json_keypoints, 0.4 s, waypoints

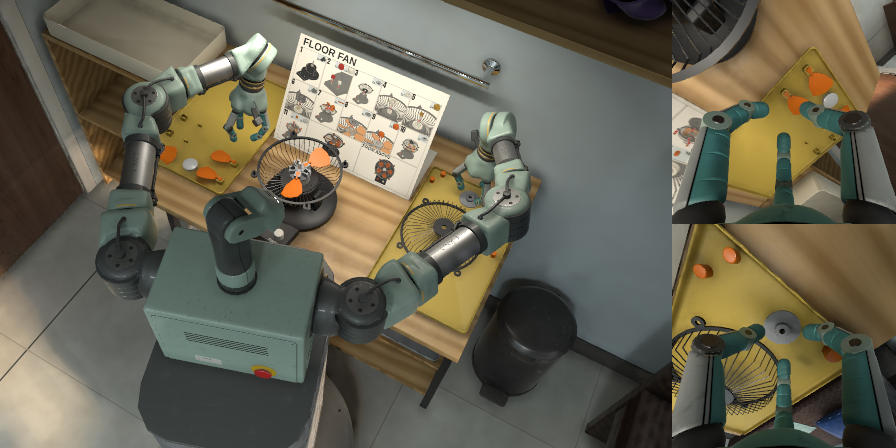R 585 -458 829, 0 0 -100, -17 -99 0, 50, tips 0 -33 147, 29 16 146, -28 16 147. L 571 153 915, -17 16 -97, -82 52 23, 41, tips 0 29 147, 24 -14 146, -25 -15 147. Base. Camera -461 -213 2167, 54 6 -84, 18 -98 5
{"right": {"points": [585.0, -457.9, 949.3, 590.5, -423.3, 829.3, 578.8, -492.1, 829.2], "thumb": [0.0, -33.0, 146.6], "index": [28.6, 16.3, 146.1], "middle": [-28.4, 16.4, 146.6]}, "left": {"points": [592.4, 133.9, 1031.5, 546.3, 169.4, 922.1, 596.7, 137.4, 907.7], "thumb": [0.0, 29.0, 146.9], "index": [24.4, -14.1, 146.4], "middle": [-24.9, -14.7, 146.6]}, "base": [0.0, 0.0, 0.000]}

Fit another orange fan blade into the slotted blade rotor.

{"right": {"points": [585.1, -457.8, 949.3, 590.6, -423.0, 829.3, 578.8, -492.2, 829.3], "thumb": [0.0, -33.6, 146.9], "index": [28.7, 16.3, 146.0], "middle": [-29.0, 16.6, 146.4]}, "left": {"points": [628.3, 210.4, 941.7, 557.9, 223.2, 840.7, 615.4, 225.4, 819.5], "thumb": [0.0, 29.2, 146.9], "index": [24.2, -14.1, 146.4], "middle": [-24.7, -14.7, 147.1]}}
